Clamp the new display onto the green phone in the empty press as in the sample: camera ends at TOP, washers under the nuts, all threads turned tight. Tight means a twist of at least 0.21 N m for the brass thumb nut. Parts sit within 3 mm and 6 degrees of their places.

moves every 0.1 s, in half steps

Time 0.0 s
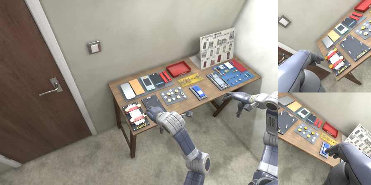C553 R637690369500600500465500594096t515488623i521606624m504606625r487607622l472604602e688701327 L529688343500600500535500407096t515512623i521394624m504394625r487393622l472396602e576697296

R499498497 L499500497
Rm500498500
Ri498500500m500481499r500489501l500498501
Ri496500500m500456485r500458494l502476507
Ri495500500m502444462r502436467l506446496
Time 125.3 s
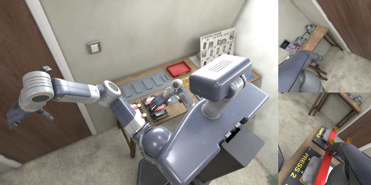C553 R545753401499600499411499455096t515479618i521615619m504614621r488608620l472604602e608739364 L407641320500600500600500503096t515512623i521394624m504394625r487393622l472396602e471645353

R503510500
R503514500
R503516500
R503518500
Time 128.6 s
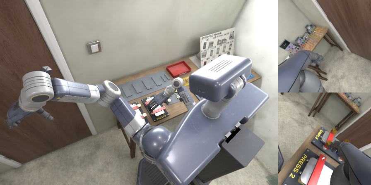C553 R546750402499600499411498454096t515474615i521619616m504617618r488620613l472615594e609739367 L407641320500600500600500503096t515512623i521394624m504394625r487393622l472396602e471645353

Rt500509507i495489508m501434482r500438494l502466512
Rt500512507i495487507m502433462r502426468l506432496
Rt501510505m502456458r503445451l507430466
Rt499506502m501485473r502477463l504457456
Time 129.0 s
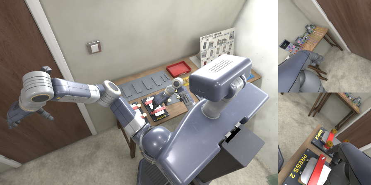C553 R546750402499600499411498454075t516486622i515606623m506545581r490542578l478541582e609739367 L407641320500600500600500503096t515512623i521394624m504394625r487393622l472396602e471645353

Rr501496481l502489467
Rt499501500m500499496l501500490
Rr500500495
Rt500508502i500492502l500501498
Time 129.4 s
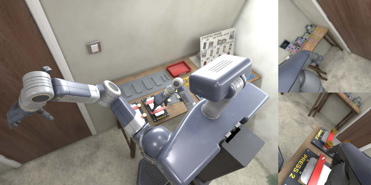C553 R546750402499600499411498454072t515488623i515606624m506543574r490540567l479538562e609739367 L407641320500600500600500503096t515512623i521394624m504394625r487393622l472396602e471645353

R501494498t500516502i500483500
R502490501t500517498i500483497
R502486504t500512495i500487492e510498523
R501484508t500509489i501488483e511498531
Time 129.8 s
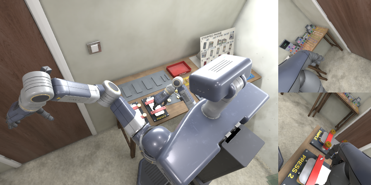C553 R545747402499600499411498454043t515506621i515585619m506543574r490540566l478539560e609738370 L407641320500600500600500503096t515512623i521394624m504394625r487393622l472396602e471645353

R499486514500502500500t501510485i501489487e509498534
R495486519500504500500t501511487i501490491
R495486526500504500500t501513492i501491498
R494488531502504501500t501511497i501494499
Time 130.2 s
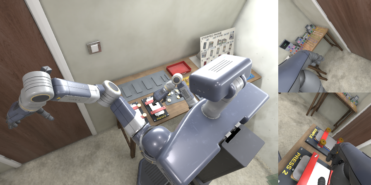C553 R544745407499600499410499456022t517520607i517571608m506543574r490540566l478539560e611737378 L407641320500600500600500503096t515512623i521394624m504394625r487393622l472396602e471645353

R492492534500506500500t500505499i500495500
R492494534500506500500i500498500
R493496535500504500500
R493498535500504500500
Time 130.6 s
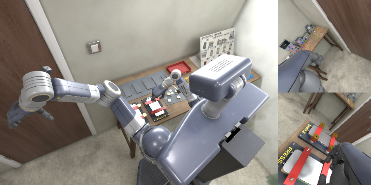C553 R542744415499600499408499460018t517523606i517569608m506543574r490540566l478539560e612736387 L407641320500600500600500503096t515512623i521394624m504394625r487393622l472396602e471645353

R491500536502506501500i500498499l501500499
R491500536502506501500t501503499i501496498m500500498r500500498l501500498
R493500535501504498500t500501500i500499500m500501500r500500501l501500500
R493500535501504498500t501502500i500501500m500500501r500500501
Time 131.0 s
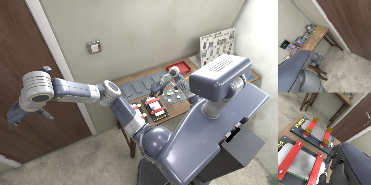C553 R540744424500600500407500463015t517525606i517567607m506544573r490540565l479539559e612733394 L407641320500600500600500503096t515512623i521394624m504394625r487393622l472396602e471645353

R492500534500506500500
R493500532t500501500i500501500
R494500528502504501500
R495502524
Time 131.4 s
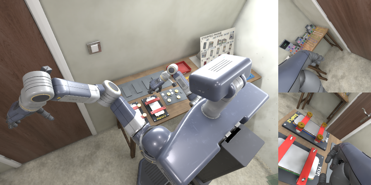C553 R538744431500600500406500467015t517526606i517568607m506543575r490540566l479539560e611731399 L407641320500600500600500503096t515512623i521394624m504394625r487393622l472396602e471645353

R497504520500504500500
R498504516
R499504512
R500504507
